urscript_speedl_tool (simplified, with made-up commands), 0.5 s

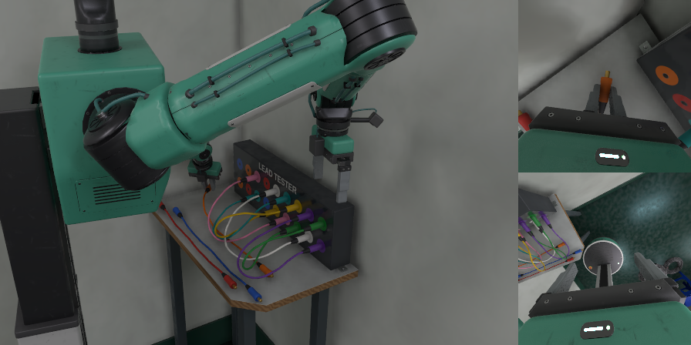R 150 518 1050, 0 100 0, 31 0 -95, 110. L -182 884 1776, 10 91 41, 97 1 -26, 18. Base. Camera 1738, 0 42 91, 100 0 0

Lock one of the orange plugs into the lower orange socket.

right: speedl(in_tool([0.000, 0.000, 0.000, 0.00, 0.00, 0.00]), a=5)
right: rq_move(0)
left: speedl(in_tool([0.028, 0.099, -0.005, -0.49, 0.00, 1.04]), a=5)
left: rq_move(255)
set_base([0.000, 0.000, 0.000])
